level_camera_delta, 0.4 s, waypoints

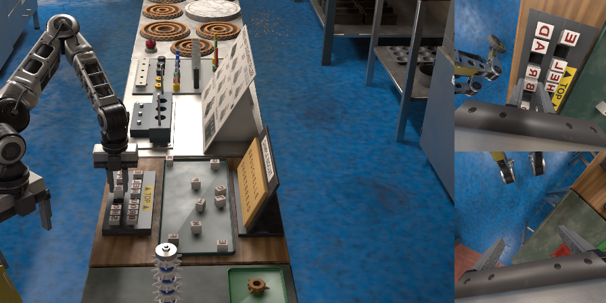R -385 790 1002, 0 100 0, 62 0 78, 110. L -274 969 1451, 0 100 0, 100 0 5, 25. Base. Camera 1020, 1 51 86, 100 -2 0

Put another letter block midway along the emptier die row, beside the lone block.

R500500500 L500514500500501500475 B500500500
